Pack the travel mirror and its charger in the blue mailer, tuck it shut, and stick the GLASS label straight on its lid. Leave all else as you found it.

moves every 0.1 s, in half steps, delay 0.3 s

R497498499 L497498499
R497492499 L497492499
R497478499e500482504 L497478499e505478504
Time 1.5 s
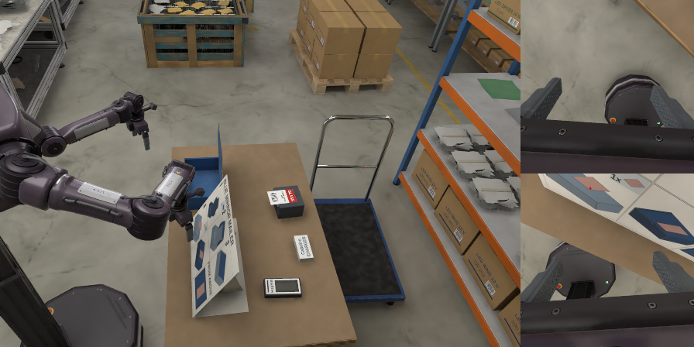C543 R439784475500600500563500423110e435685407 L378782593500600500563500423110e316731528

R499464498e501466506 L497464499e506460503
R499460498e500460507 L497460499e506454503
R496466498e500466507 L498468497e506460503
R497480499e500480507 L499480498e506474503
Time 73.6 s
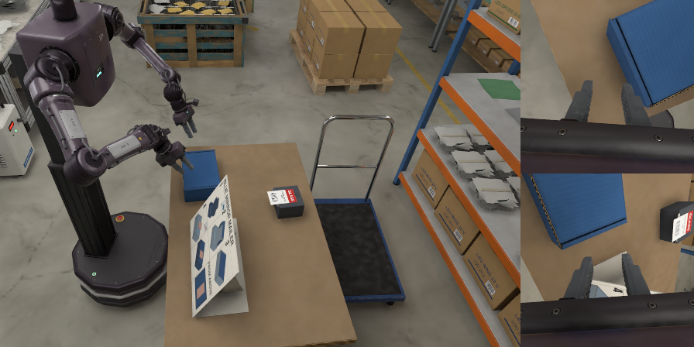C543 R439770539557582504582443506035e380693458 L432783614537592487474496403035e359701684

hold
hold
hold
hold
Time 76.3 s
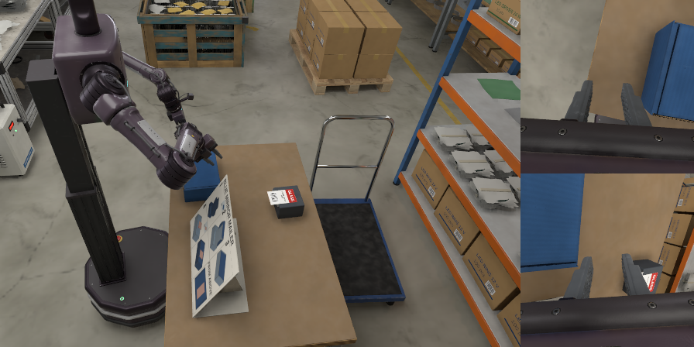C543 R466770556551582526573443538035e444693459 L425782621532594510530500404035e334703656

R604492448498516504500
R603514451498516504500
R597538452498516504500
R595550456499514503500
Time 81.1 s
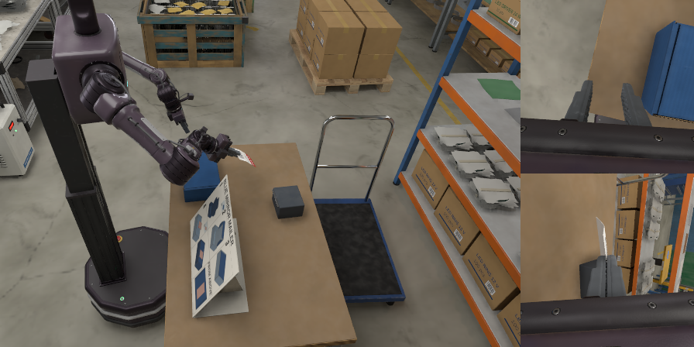C543 R486764561574556537552417521000e447691461 L426782621532594510530500405035e335704655

R429516542507492480500e440576544
R458508523504496486500e455548522
R482502506
hold
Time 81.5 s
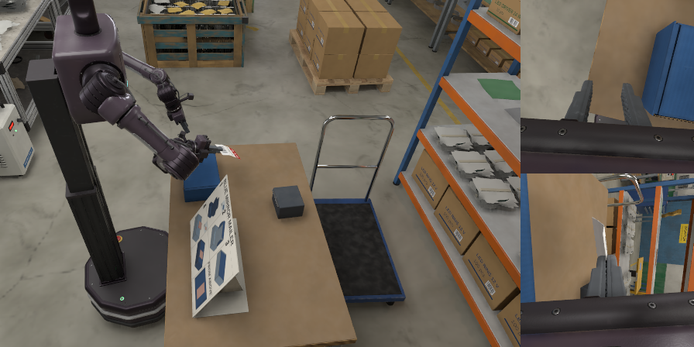C543 R466770574580537547532407518000e440710482 L426782622532594510530500405035e335704655

hold
hold
hold
B499501498
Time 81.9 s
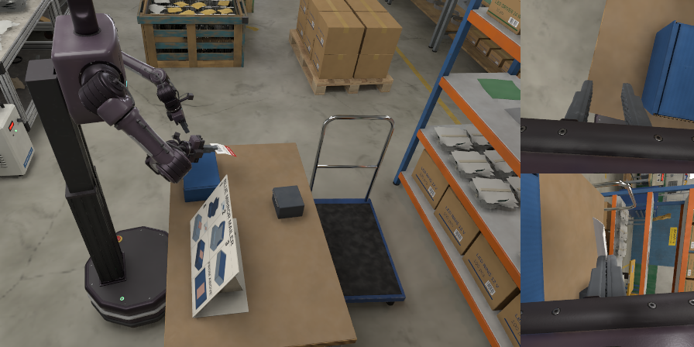C543 R464770575581534548529406518000e437712483 L426782621532594510530500405035e335704655

B494508488
B485518472
B476529456
B470538444
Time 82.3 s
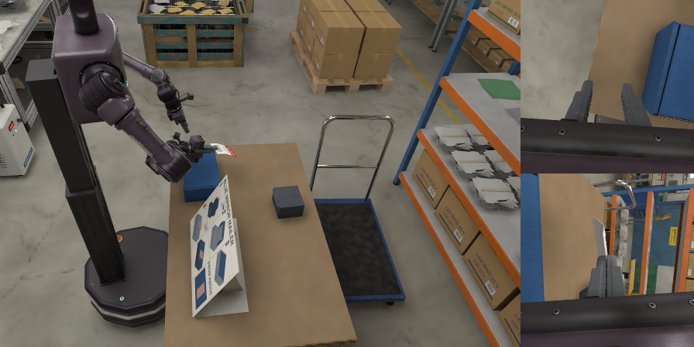C543 R464770575581534548530406518000e437712483 L426783621532594510529500404035e335704655

B467543437
B466544435
B469541439
B474534448
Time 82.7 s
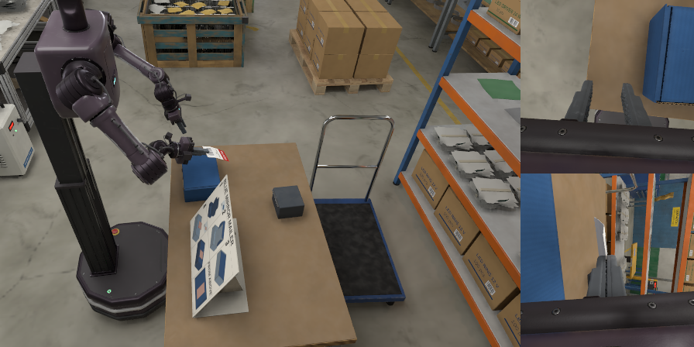C543 R451770568588534533532406512000e409712482 L421782620534594504513500401035e337703670

B481525461
B489514478
hold
hold
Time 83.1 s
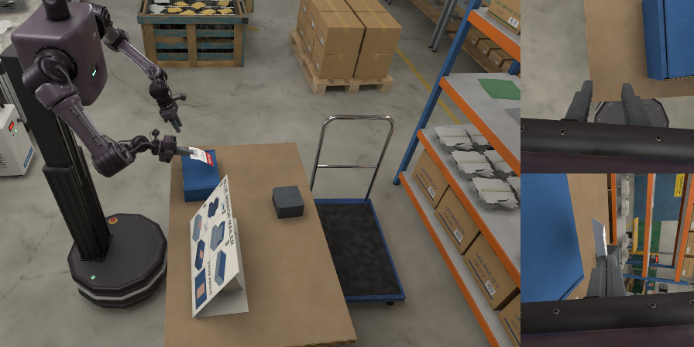C543 R439770565592534520533406508000e387712485 L417782621534594499498499400035e341704680

hold
hold
hold
hold
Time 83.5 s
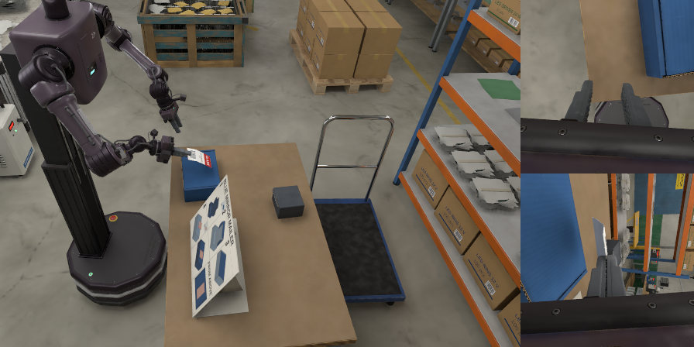C543 R438771564592534518534406507000e381712486 L417783620534594498495500400035e343704683

hold
hold
hold
hold
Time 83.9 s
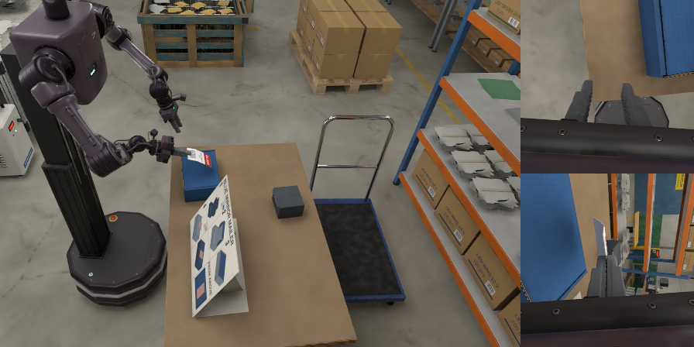C543 R438770564592534518534406507000e381712487 L417782621534594498495500400035e343704683

R497498499 L518496475498514497491
L539492452494530494475
L564490427490546492500
R501502497 L580490407489558490467
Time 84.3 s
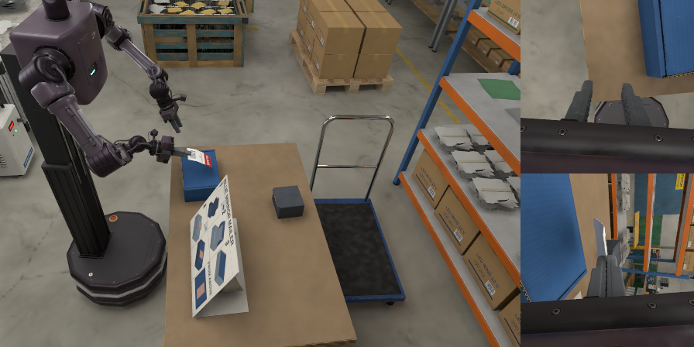C543 R438770564592534518534406507000e381712487 L418782620534594498494500400035e343704683

R510520497e485510497 L588488397489564486500
R517540497502498499500e479516503 L587488395487564482500
R511548498 L585486396487562478500
R504546500 L582488398486560476500
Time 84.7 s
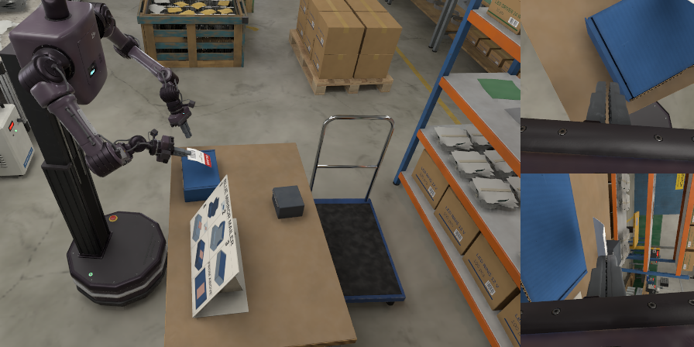C543 R439772564592534518534406507000e380713487 L436781600536590475452494413000e357712674

R498540501 L567506405489548481500
R493538500 L547528414494532485500
R486536496 L525540432497516490500
R482534497 L508544451
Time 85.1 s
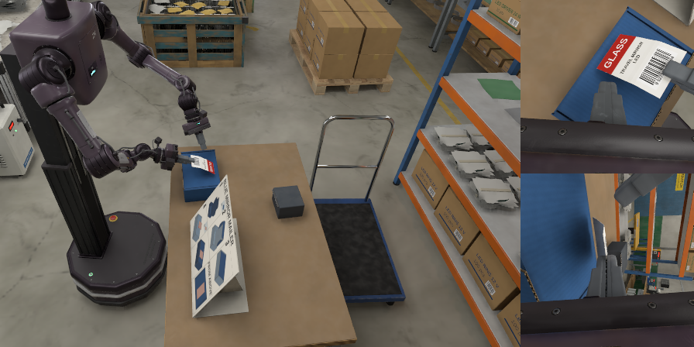C543 R441783564592534518533406506000e376717490 L454780578533581451419498442000e373715662

R482532497 L498548473500500500500
R486530496500500500514 L496546489
R493518500500500500507 L496540498
R498506501498500501509 L498532501
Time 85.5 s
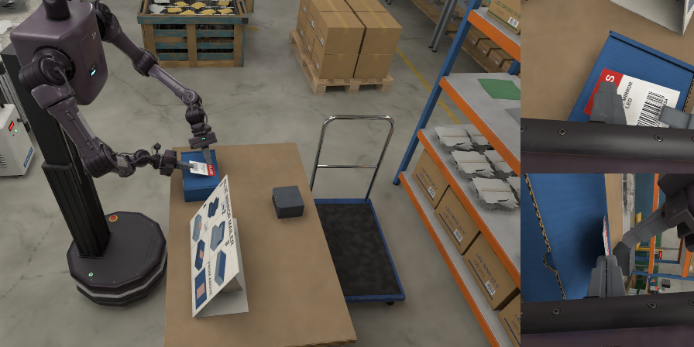C543 R439790564592534519533406506000e374719493 L457788566532579448414500448000e378717653

L498518501
R495498499
R482496497
R465492493e497500490
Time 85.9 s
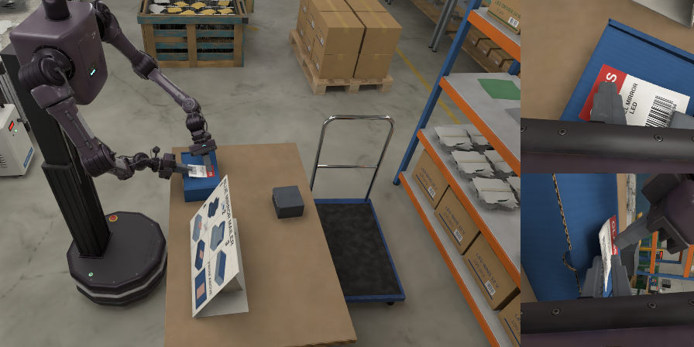C543 R438793564592534518533406507004e372721495 L457796566532579447414500448000e379718648

R447490489
R439488487501500502500
R449480488500500507500e475500466
R462474487496500514512e475492454 L499502503
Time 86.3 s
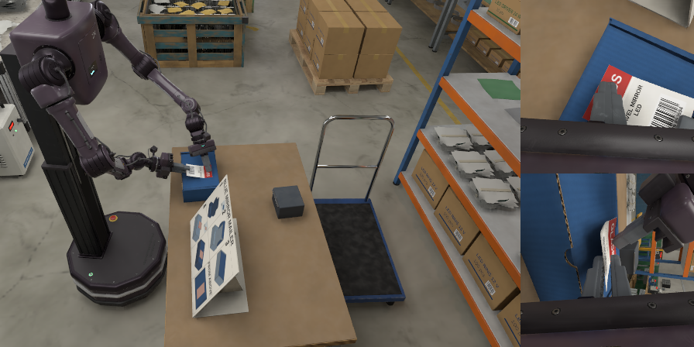C543 R434792563592534518533406507008e372720494 L457796565532579447414500448000e378719648

R484470472498500513500 L497490502
R500470453498500508520 L489476502
R511464436498500508500 L464480494
R514460425499500510526 L439496487
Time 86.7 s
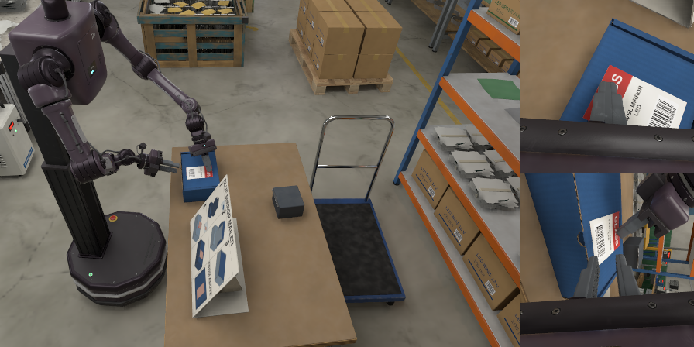C543 R423787558589542518541409508020e367719483 L457795566532579448415500448000e378718649

R512460421499500510500 L450514490
R508462428499500510500e502434429 L479522496
R509470444498500508500 L497518499
R510480462499500505500 L500504500
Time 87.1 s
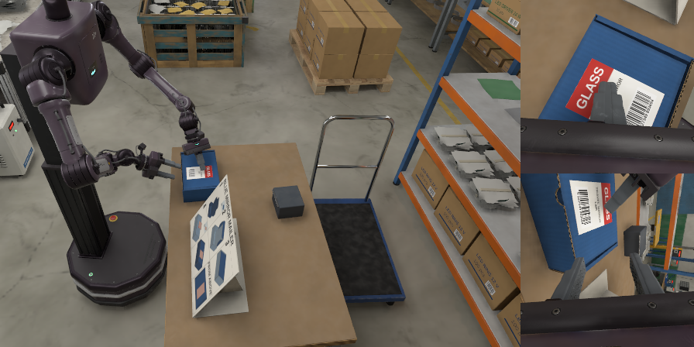C543 R426780545586548518547412509060e367711471 L449794564532579448415500448000e374719652

R505490481499500503500 L497488502
L491474501
L464478494
R497498502 L438496490
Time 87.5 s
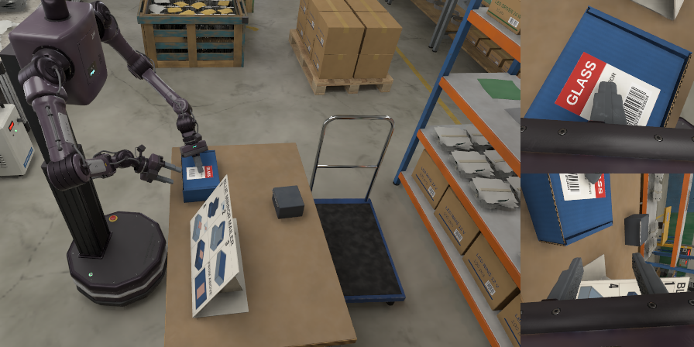C543 R428774534583553517552415510060e367699458 L448796564532579448415500448000e373720652

L451516492
L483526498
L497518499
L500502500
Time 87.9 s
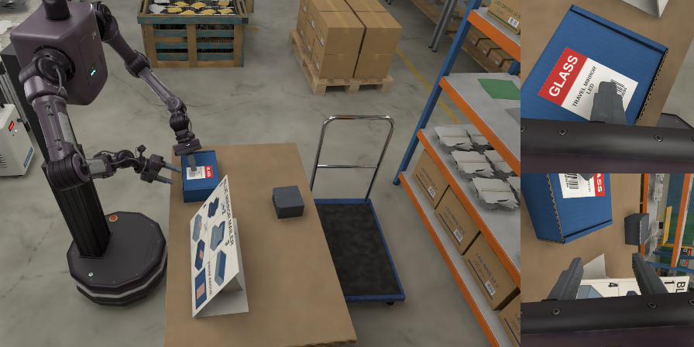C543 R428774533583553517552415510060e366698457 L439794562532579448415500448000e368721655

L497486502e507494508
L495468503500500500520
L494446517
L493432535500500500540
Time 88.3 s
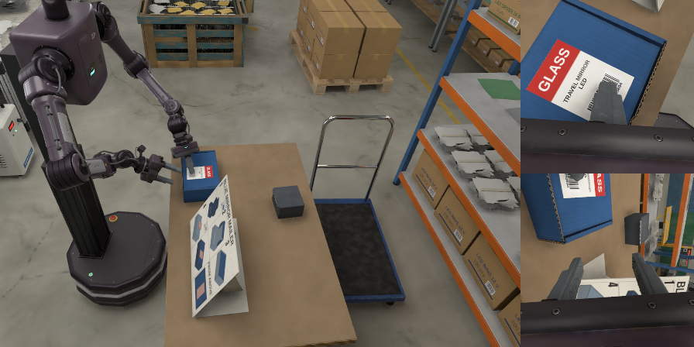C543 R428774533583553517552415510060e366698457 L438796562532579448415500448000e367721655

L492428553500500500540
L487434561500500500540
L488448558500500500540
R498498501 L490462546498500501531
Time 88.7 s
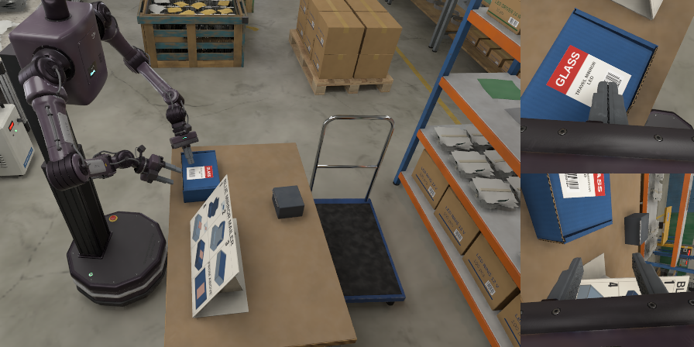C543 R428774533583553517552415510060e366698457 L438784567532579448415500448008e366718661

L492480526
hold
hold
hold
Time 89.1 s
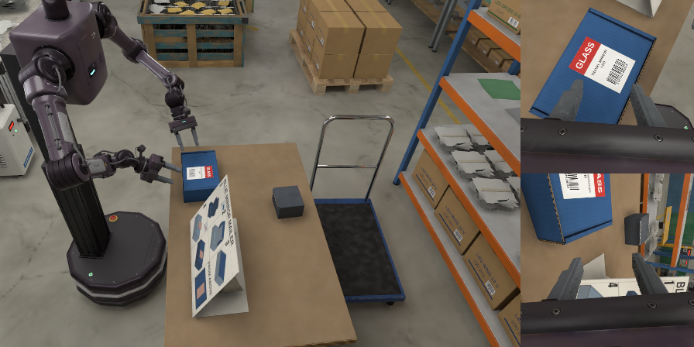C543 R428774534583553517552415510060e366698457 L435774579532579448415500448060e363712672

hold
hold
L499498503
hold
hold
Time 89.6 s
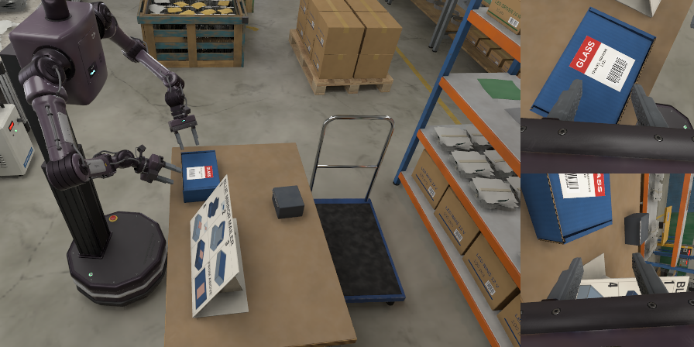C543 R428774533583553517552415510060e366698457 L435774579532579448415500448060e363711672

hold
hold
hold
hold
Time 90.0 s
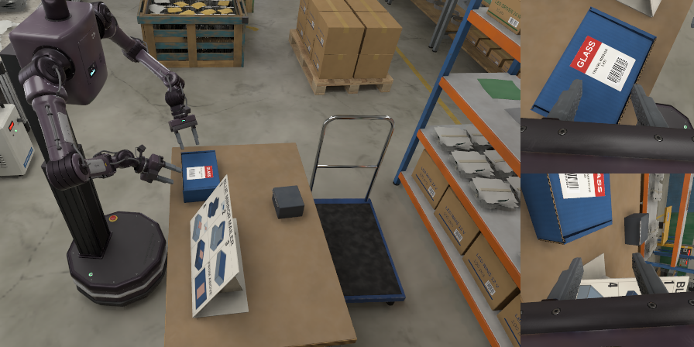C543 R428774533583553517552415510060e366698457 L435773579532579448415500448060e363711673

hold
hold
hold
hold
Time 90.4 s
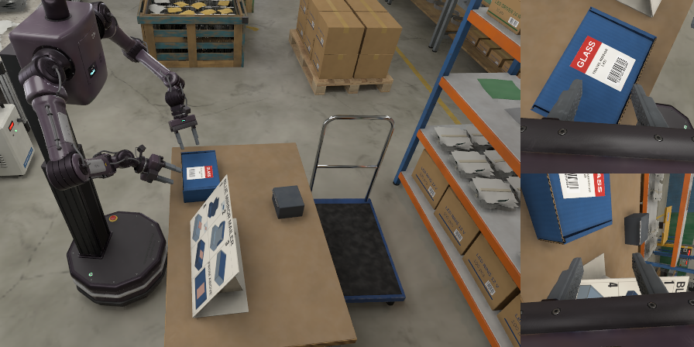C543 R428774533583553517552415510060e366698457 L435773579532579448415500448060e363711673

hold
hold
hold
hold
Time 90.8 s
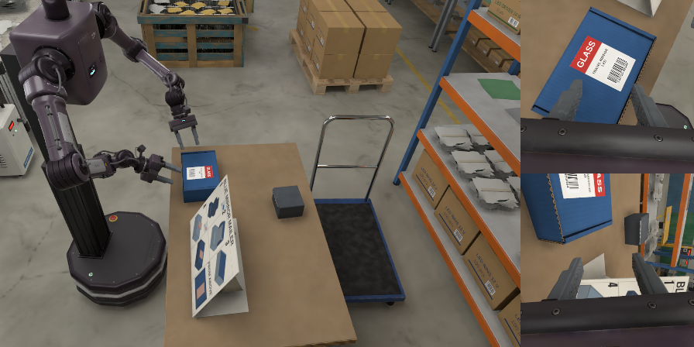C543 R428774533583553517552415510060e366698457 L435773579532579448415500448060e363711673

done
